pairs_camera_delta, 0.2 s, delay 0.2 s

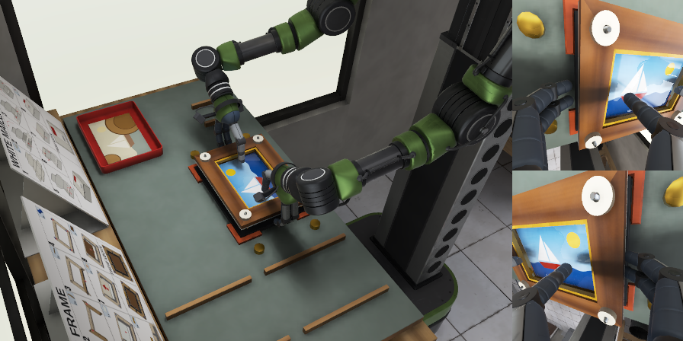R -59 -49 1387, 15 90 40, -47 -30 83, 67, tips 0 -44 146, 12 42 146, -12 40 146. L 42 79 1260, -22 44 87, -44 -84 31, 68, tips 0 44 146, 12 -42 146, -12 -40 147. Base. Camera 1886, 5 -70 -71

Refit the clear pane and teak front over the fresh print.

R: position x=-2 y=-44 z=-32 rotation rx=+0.1 ry=+0.0 rz=+0.0 grip=+2 thumb thumb_x=+0 thumb_y=+0 thumb_z=+0 index index_x=+0 index_y=+1 index_z=+1 middle middle_x=+0 middle_y=+3 middle_z=+0 | L: position x=+8 y=-32 z=-43 rotation rx=-0.1 ry=+0.1 rz=-0.1 grip=+2 thumb thumb_x=+0 thumb_y=+0 thumb_z=+0 index index_x=+0 index_y=-1 index_z=+1 middle middle_x=+0 middle_y=-3 middle_z=+0 | base forward=+0 left=+0 turn_left=+0.0
